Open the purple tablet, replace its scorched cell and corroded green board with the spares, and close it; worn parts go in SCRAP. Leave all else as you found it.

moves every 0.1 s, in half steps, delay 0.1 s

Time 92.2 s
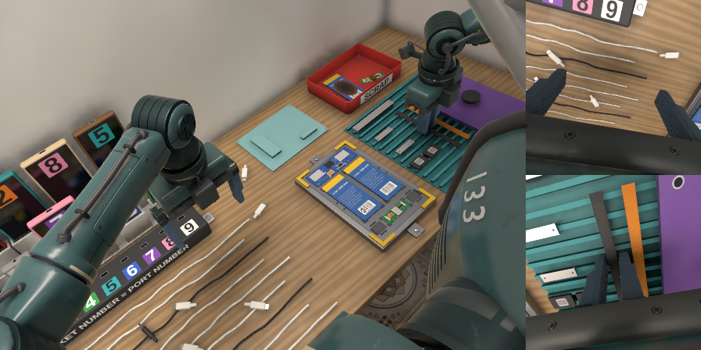C549 R561662407500600500577500564012e629581391 L456636342501600500578500563110e430583272

hold
R500500500500500500497
R500500500500500500497
R500500500500500500504
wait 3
R500488500
R495478495
R474474476
R451480453
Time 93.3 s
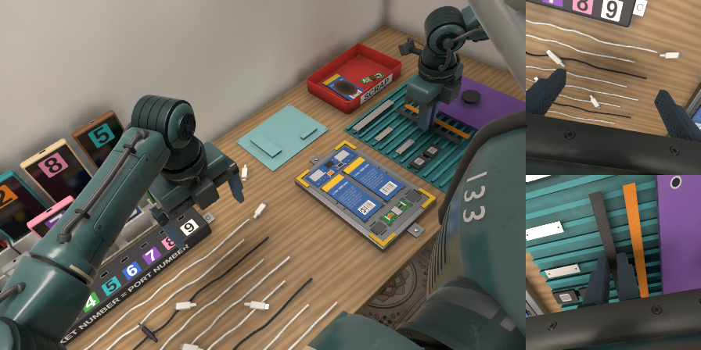C549 R559659405500600500577500564011e629580391 L456636342500600500578500563110e430583272

R430488434
R422496426
R419500421
R419500421e409514523
R419500421
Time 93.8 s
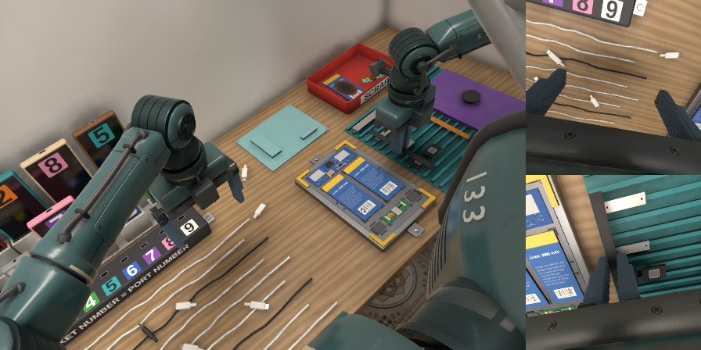C549 R541657389500600500577500564011e616584396 L456636342500600500578500563110e430583272

R422500426
R437506439500500500500
R458510458
R480510479
R493504494
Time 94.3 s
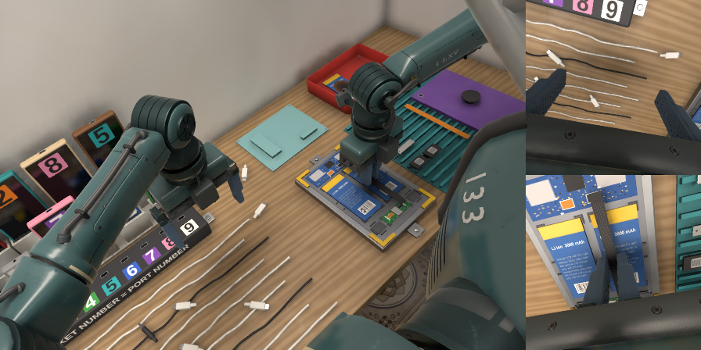C549 R525658373500600501577499564011e594588399 L456636342500600500578500563110e430583272

hold
hold
R500502500
R502506500
R502508500
R500506500
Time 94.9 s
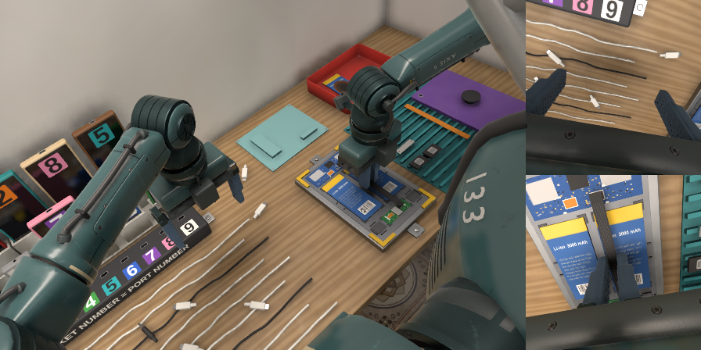C549 R525659373500600501577499564011e593589399 L456636342501600500578500563110e430583272

R500504500
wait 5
R502502500
hold
hold
R500502500500500500511
hold
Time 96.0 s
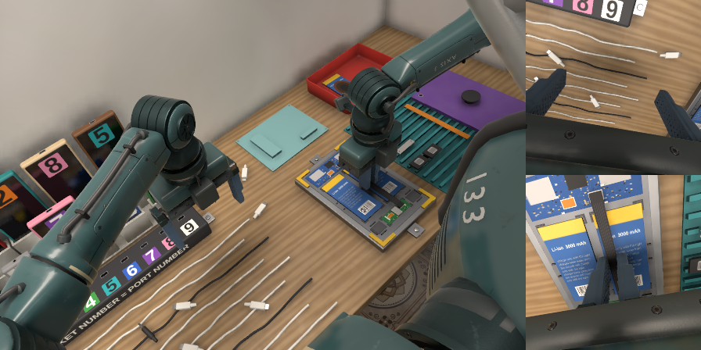C549 R525660373500600501577500564011e594589399 L456636342501600500578500563110e430583272

hold
hold
hold
R500494500
R500488500500500500485
hold
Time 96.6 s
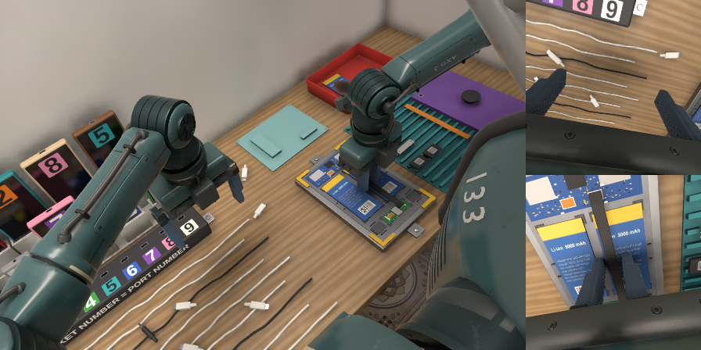C549 R525660373500600501577500564022e594589399 L456636342501600500578500563110e430583272

hold
hold
hold
R500506498
R500512498
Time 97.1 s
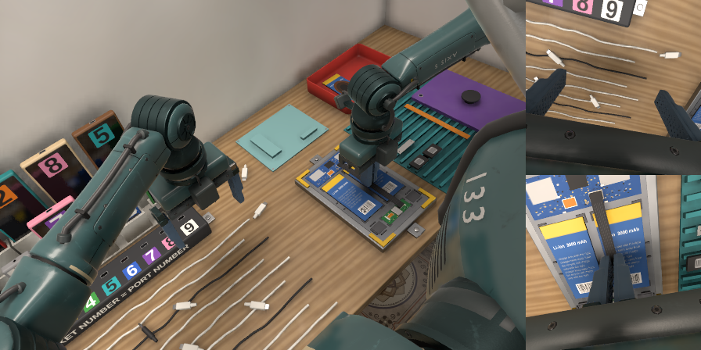C549 R525659373500600501577500564004e594588399 L456636342501600500578500563110e430583272

R500514498
R500514500
R502520500
R502522500498500500500
R502524500498500500497
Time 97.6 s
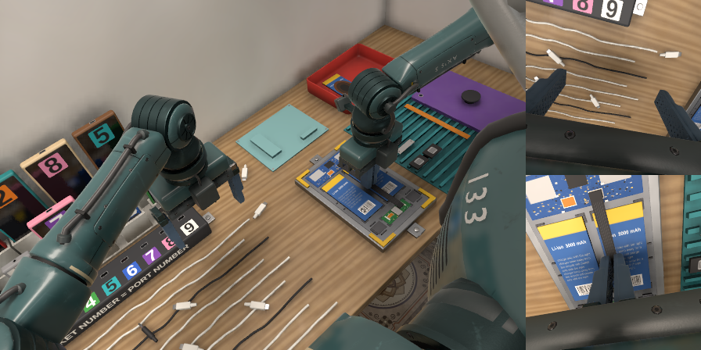C549 R525660373500600501577500564004e594589399 L456635341500600500578500563110e430583272

hold
hold
R502524500500500500506
hold
hold
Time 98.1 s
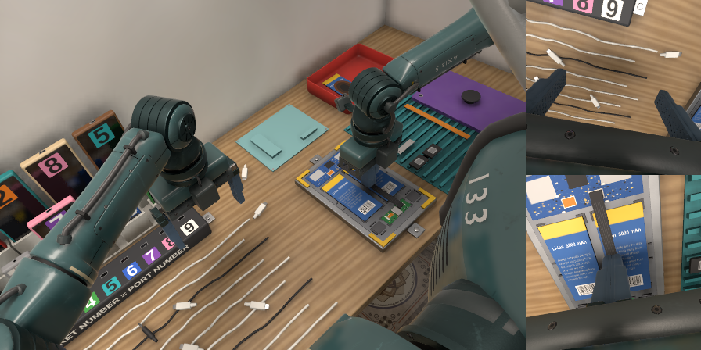C549 R525660373499600501577500564000e594589399 L456636341500600500578500563110e430583272

hold
R504510501
R504498501
R505488503
R510480508
R530484523
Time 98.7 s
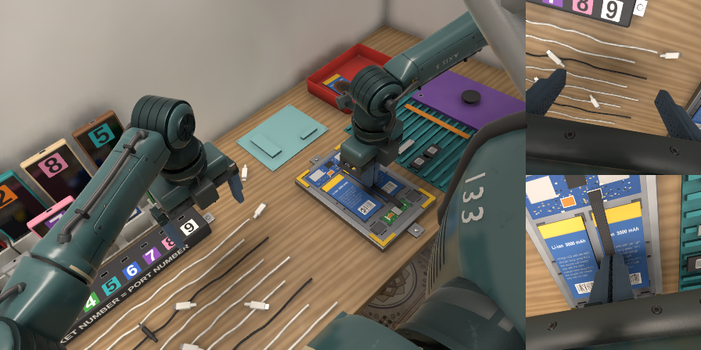C549 R526658373499600500577500564002e594589399 L456636342501600500578500563110e430583272

R551492540500500500520
R568496554
R577498561
R581500562
R583500563
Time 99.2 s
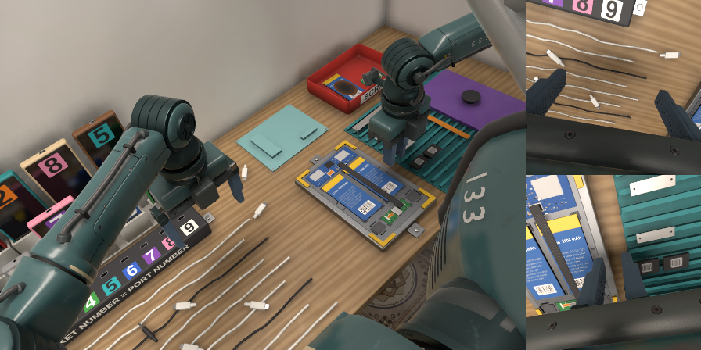C549 R543656387499600500577500564022e616584396 L456636342501600500578500563110e430583272

R583500563
R580500564
R582502565500500498500
R577504560
R561512548
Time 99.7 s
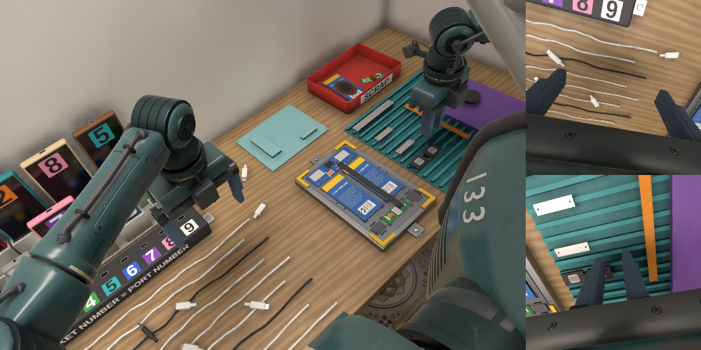C549 R563657402500600500577500564022e632580389 L456636342501600500578500563110e430583272

R540516531
R519512514
R507506506
hold
hold
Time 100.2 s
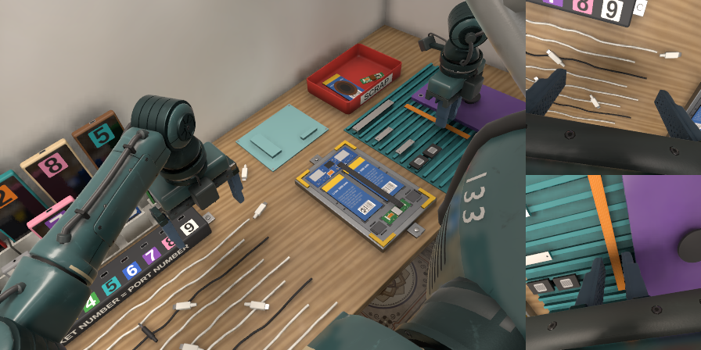C549 R570659407500600500577500564022e638579386 L456636342501600500578500563110e430583272

hold
hold
hold
R498498500
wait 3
R491504514
R482510527500502500500
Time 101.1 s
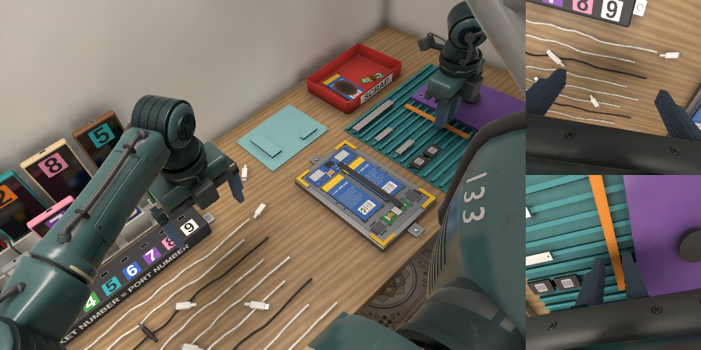C549 R570659407500600500577500564022e637579386 L456636342501600500578500563110e430583272

R482514525e476502515
R491514514
R497510505
R500508500
hold
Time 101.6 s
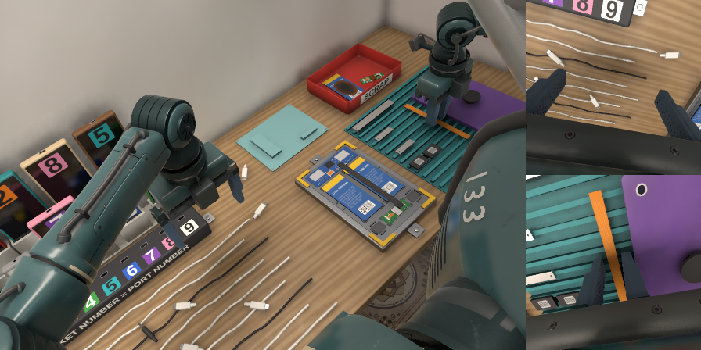C549 R567662412500600500578500563022e633580389 L456636342500600500578500563110e430583272

hold
R500500500500500500486
hold
hold
hold
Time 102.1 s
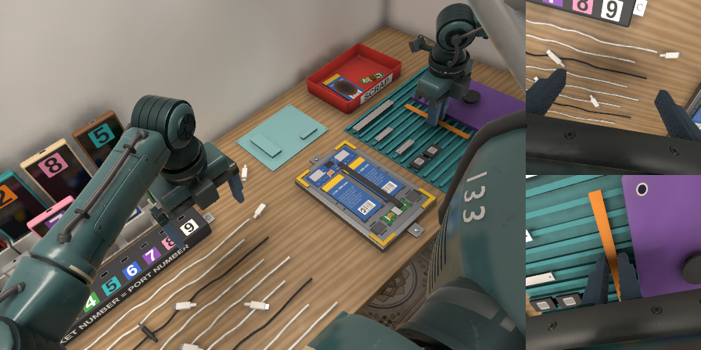C549 R567662412500600500578500563012e633580389 L456636342501600500578500563110e430583272

hold
R500500500500500500497
R500500500500500500497
R500500500500500500504
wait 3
R498490500
R495480497
R478476481
R457478460
R438486444
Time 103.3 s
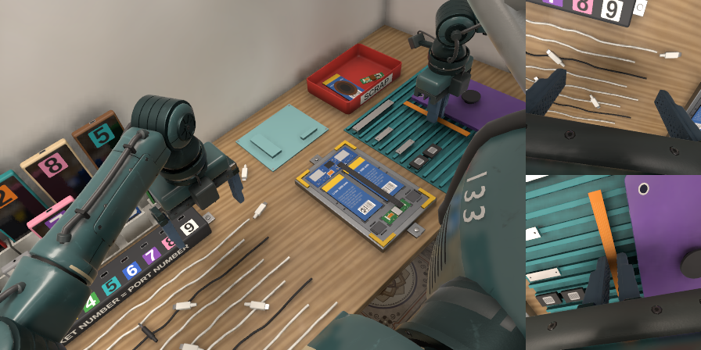C549 R565659410500600500578500563011e633579389 L456636342500600500578500563110e430583272

R430494436
R429500432
R427500431e433510527
R427500431
R427500431
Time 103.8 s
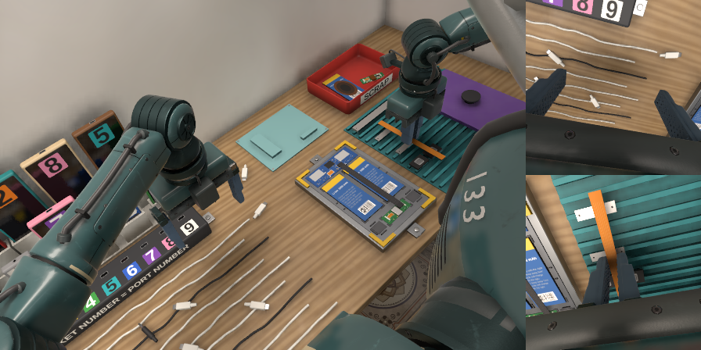C549 R548657394500600500578499563011e620582395 L456636342500600500578500563110e430583272

R427500431
R428500433
R428500433
R430502436
R444506447
